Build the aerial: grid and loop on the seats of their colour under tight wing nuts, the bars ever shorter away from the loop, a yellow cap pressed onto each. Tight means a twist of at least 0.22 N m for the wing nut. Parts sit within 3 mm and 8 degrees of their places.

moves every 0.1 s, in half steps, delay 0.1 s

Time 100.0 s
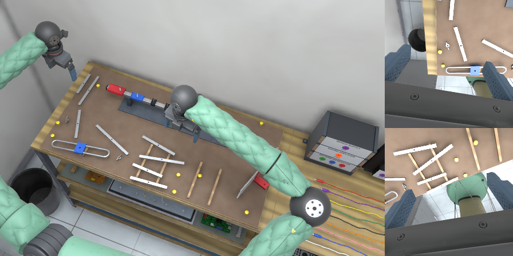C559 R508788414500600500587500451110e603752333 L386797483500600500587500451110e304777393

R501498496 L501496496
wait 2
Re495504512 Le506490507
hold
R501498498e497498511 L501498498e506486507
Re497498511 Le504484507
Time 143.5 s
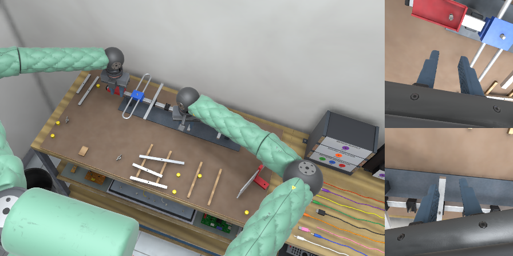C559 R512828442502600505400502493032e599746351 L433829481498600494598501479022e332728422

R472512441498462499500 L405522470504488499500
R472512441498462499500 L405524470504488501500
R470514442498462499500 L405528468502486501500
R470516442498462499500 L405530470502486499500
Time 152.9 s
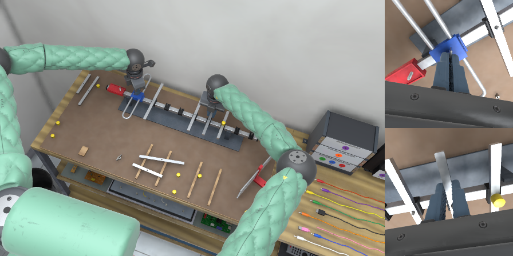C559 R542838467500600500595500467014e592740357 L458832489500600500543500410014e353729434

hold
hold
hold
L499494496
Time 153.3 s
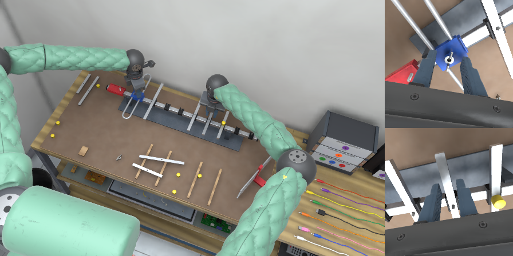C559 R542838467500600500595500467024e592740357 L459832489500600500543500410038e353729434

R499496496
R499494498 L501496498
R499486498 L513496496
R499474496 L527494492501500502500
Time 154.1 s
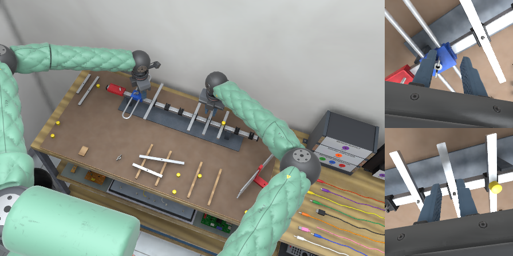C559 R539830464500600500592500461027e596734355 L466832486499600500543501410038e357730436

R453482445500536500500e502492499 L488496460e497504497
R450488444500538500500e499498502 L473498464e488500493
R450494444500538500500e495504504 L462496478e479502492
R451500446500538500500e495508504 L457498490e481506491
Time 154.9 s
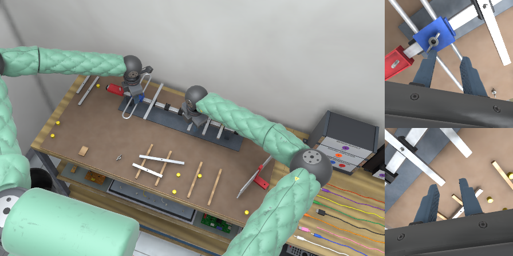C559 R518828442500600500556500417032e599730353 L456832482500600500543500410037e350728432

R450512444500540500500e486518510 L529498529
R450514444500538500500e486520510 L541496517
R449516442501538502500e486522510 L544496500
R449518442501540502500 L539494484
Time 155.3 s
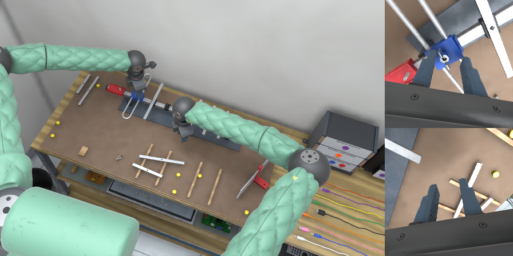C559 R507832431500600500530500405032e598732354 L462832488500600500543500410038e357729435

R451520441500540500500 L524494468
R449522442500540500500 L507494460
R449526442500540500500 L486496458
R448528444500538500500 L471498465
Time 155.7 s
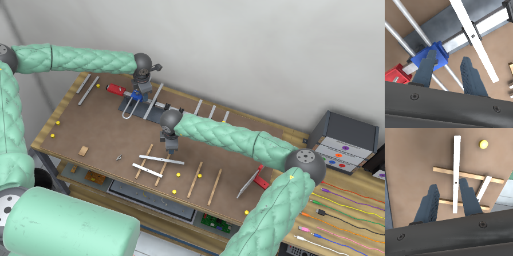C559 R496837419500600500501500400032e596737355 L466832482500600501543501410038e356729435

R448534444500538500500 L458498479
R450542444500538500500 L455498495
R456548450500536500500e474548512 L464496513e494502495
R465550460500528500500 L481496527e514500506
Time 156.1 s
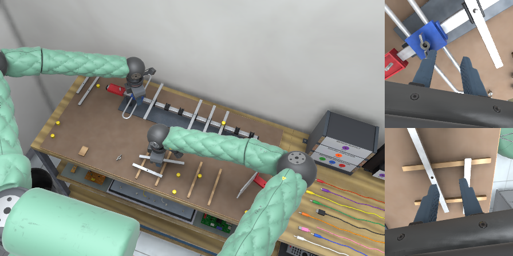C559 R486845407500600500473500404032e591745357 L457832479500600500543500410037e349729432

R480544475500518500500 L500496534
R492530488501508502500 L517498535
R498514494 L533498526
L542496515
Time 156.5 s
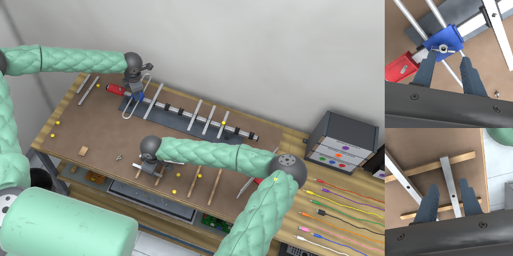C559 R481854403500600500462500407032e589750358 L458832486500600500543500410037e354730434

R501496498500500500500 L543496496
L536496481
L519496467e521500508
L502496458
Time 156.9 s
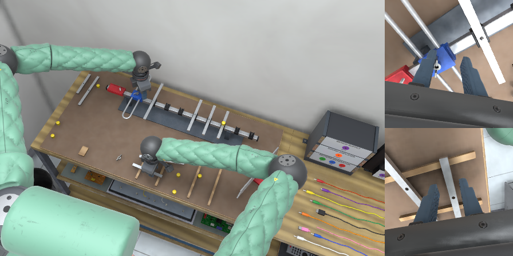C559 R481854403500600500462500407032e589750358 L466832486499600500543500410038e358729436

L482494460
L467494466
L458498483
L457498496
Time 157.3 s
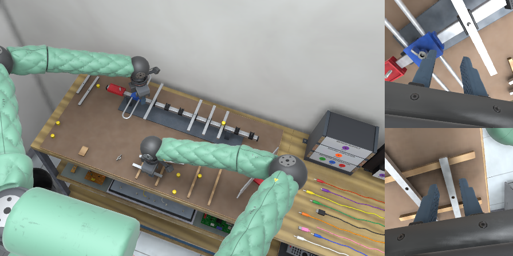C559 R482854403500600500462500407032e589751358 L462832479500600501543501410038e351729433

L473498502
hold
L499498498
hold
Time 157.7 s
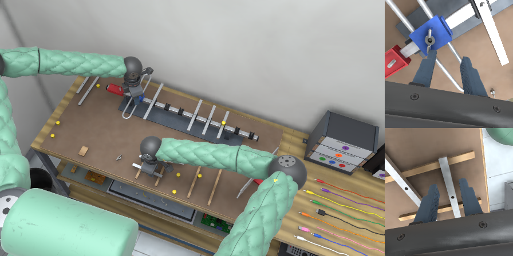C559 R481854403500600500462500407032e589751358 L457832479500600500543500410037e349729432

L498496501
R499504496 L493496512
R499510496 L491496526
R499514496 L502496535
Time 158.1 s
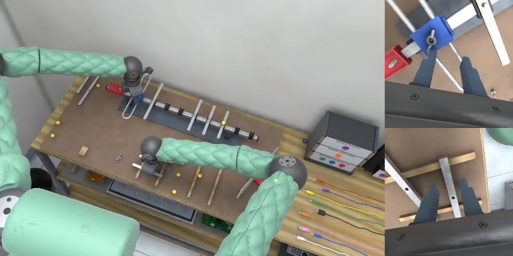C559 R481855403500600500462500407032e589752358 L456832481500600500543500410037e349730432

R501516498 L520496534e546506520
R501514498 L536496523e552504522
R501508498 L545496512e557506523
R501502498 L544496493
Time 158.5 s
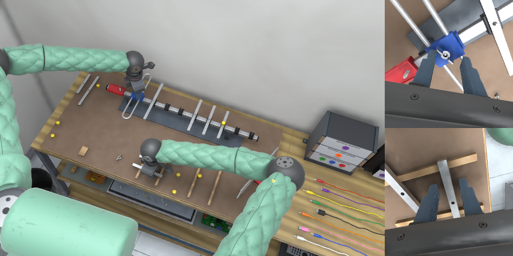C559 R481858403500600500462500407032e588753358 L460833488500600500543500410038e356729435

R501498496500500500468 L533496478
L516494464
L498494459
L480496460
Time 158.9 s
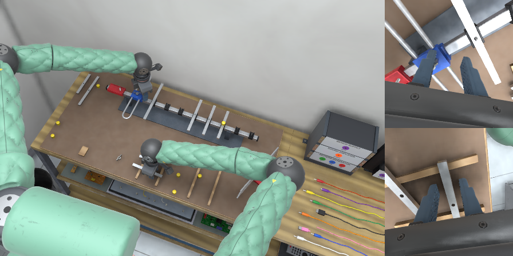C559 R481859403500600500462500407020e588753358 L466833483499600500543501410038e357730435

L466496468
L456496486e476500490
L459496502
L470498519
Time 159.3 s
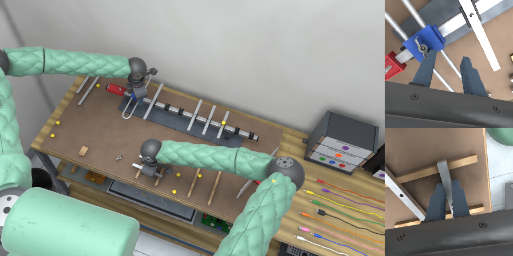C559 R481859403500600500462500407011e588754358 L459832479500600501543501410037e350729432

R502496499 L486498529
R502488499 L504498534
R501476498 L520496534
R508454500500504500500 L530496518
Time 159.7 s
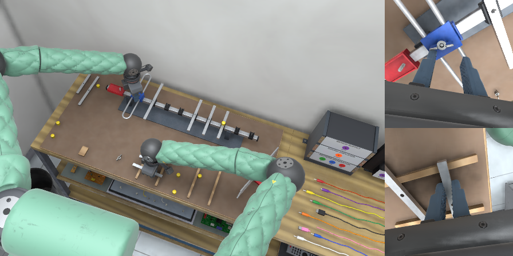C559 R481857403500600500462500407011e589753358 L457833485500600500543500410037e352730433

R518434505500508500500 L529496506
R540424515500518500500e526458488 L511496501
R557428523500530500500e537458479 L490496503502500499486
R567438528500536500500 L484496503
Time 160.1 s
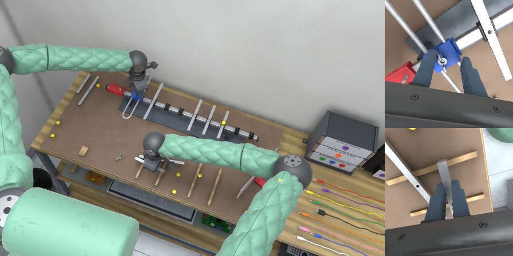C559 R487844406500600500453500412011e596743354 L460833488500600500543500410038e354729434

R569450530500536500500 L488496501
R574458532500538500500
R572466531500536500500
R574470532500536500500
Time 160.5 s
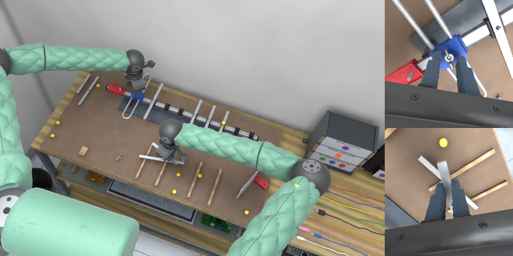C559 R502834413500600500431500428011e604739347 L458833489500600501543501410024e353730434

R574474532502538499500
R572476533502538499500
R572478531499536498500e514496485
R571482529499536498500e514494485
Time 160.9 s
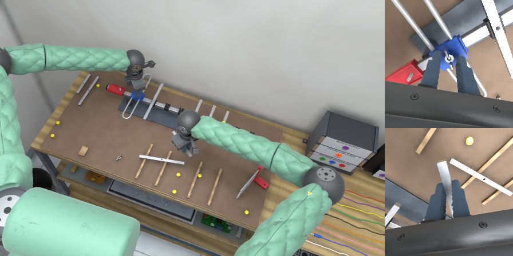C559 R518829421500600500414500449011e611736341 L459833489500600501543501410024e353730434

R572484531502536499500e513500486
R570486531500536500500e513502486
R574486532500538500500
R572490531502538499500
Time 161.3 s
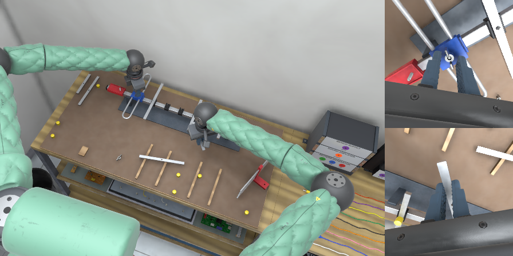C559 R533827428500600500403500474011e615735337 L458833489500600501543501410024e353730434

R572490531502538499500
R574494530500538500500
R572496531500536500500
R570500531502536499500
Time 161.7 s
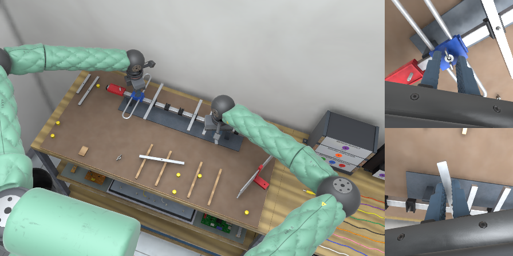C559 R548825435500600500400500502011e618735333 L459833489500600501543501410024e353730434

R570504531502536499500
R564510527500532500500
R554512521500526500500e489514512
R535514513502518499500
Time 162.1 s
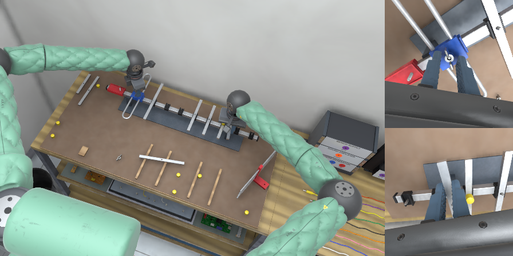C559 R563828442500600500404500527011e618737332 L458833489500600501543501410024e353730434

R518514505502510499500
R506510500
hold
hold
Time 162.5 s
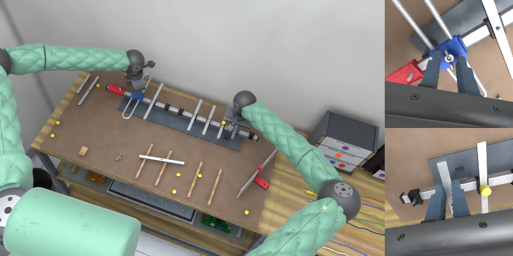C559 R566830444500600500406500533011e618738332 L458833489500600501543501410024e353730434

hold
L501496498500500500476
hold
hold
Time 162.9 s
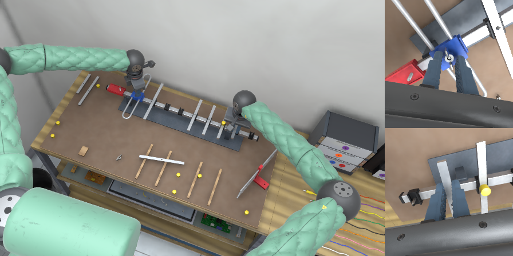C559 R566830444500600500406500533011e618738332 L459833489500600500543500410003e353730434

hold
L499496498500514500500
L499496498500540500500e521502508
L499496498500564500500
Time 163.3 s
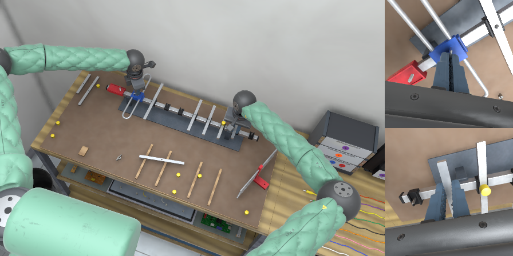C559 R566830444500600500406500533011e618738332 L459833489500600500532500405003e353729434

L499496498501580502500
L499496498502582501500
L499496498502574499500e517504508
L499496498500554500500
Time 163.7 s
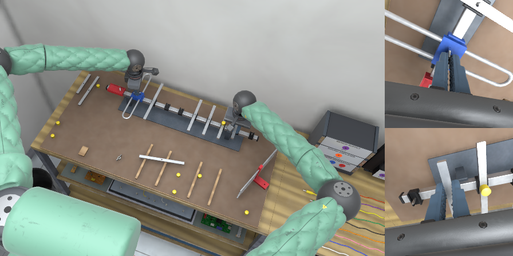C559 R566830444500600500406500533011e618738332 L459833489500600500479500402007e353729434

L499496498501530502500
hold
hold
hold
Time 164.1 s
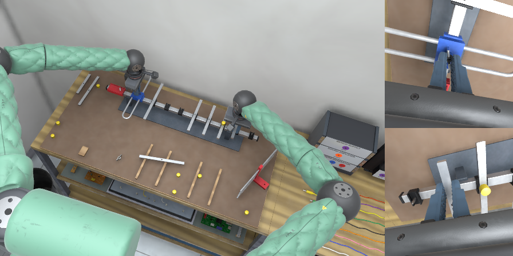C559 R566830444500600500406500533011e618739332 L459833489500600500468500405008e353729434

R507498494 L499496498500504500514
R510500493
R512502492
R508504493
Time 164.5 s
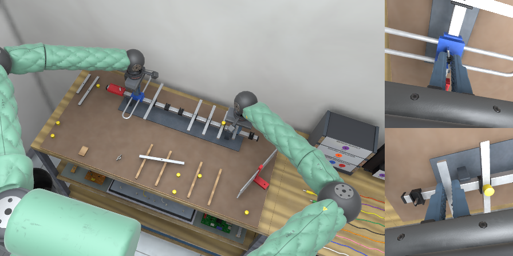C559 R568831443500600500406500533011e619739331 L458833489500600500468500405022e353729434

R505506494
R503508497
R501512498 L501488496
R499516496 L499478496
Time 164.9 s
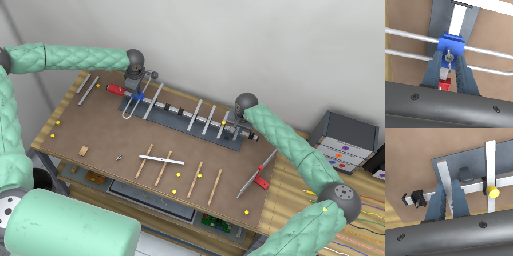C559 R569833443500600500406500533011e619740331 L458832489500600500467500406022e353729434

R497520497 L492472502
R499522496 L481470508502496499514
R501512498 L460472518500492500500
R505498496 L438474529500490500500
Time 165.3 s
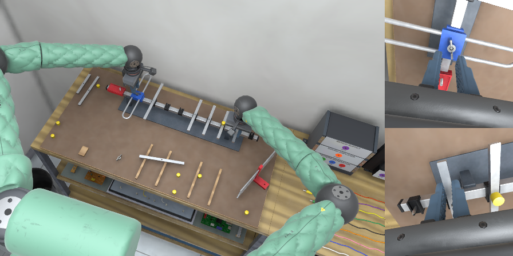C559 R568838443500600500406500533011e618743332 L454827491500600500469500405036e349727432

R505492496499500498500 L422482540500490500500e479498492
L415488544500488500500e481498491
R501498498 L411496545501486502500e482506489
R501502498 L412506543501486502500e488514493
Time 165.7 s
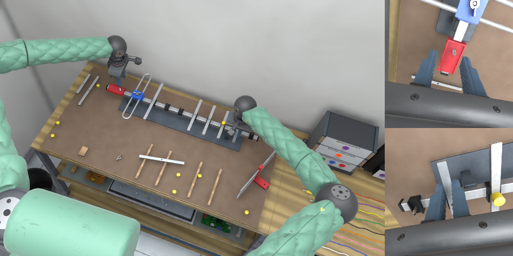C559 R568837443501600500406501533011e618742332 L436825501500600500478500402036e340727427

R499502498 L414518542500488500500e493516496
R501500498 L417528543500488500500e500520500
L418544541500488500500e505526503
L429554534500490500500e515528508
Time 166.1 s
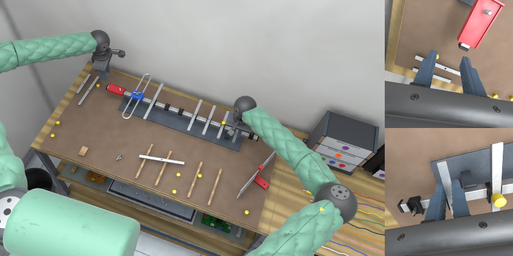C559 R568838443501600500406500533011e618743332 L418832510500600499487499401036e335729425

L443566527502492501500
L456576521502492501500
L472576510
L485564505500498500500
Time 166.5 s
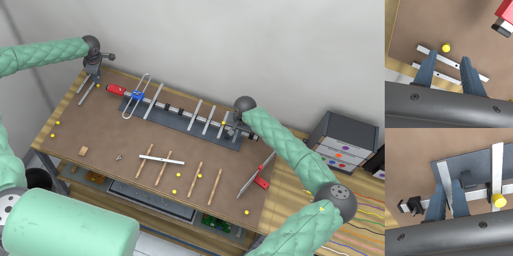C559 R568838443501600500406501533011e618742332 L408848516500600500492500400036e337736425

L494546500
L499526498e535520519
hold
L501498498
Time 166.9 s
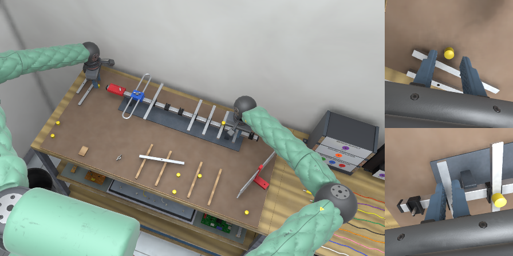C559 R568838443501600500406501533011e618743332 L407856516500600499492499400036e339738426

hold
hold
R499498498500500500513 L501502496
L501508496502500501500
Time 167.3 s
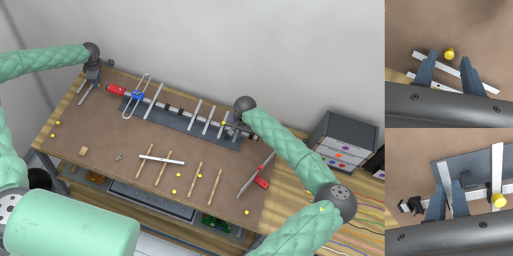C559 R568838443501600500406501533011e618743332 L407856516500600499492499400036e339739426

L501516496
L501518496
L499516496
R501494496 L499508498
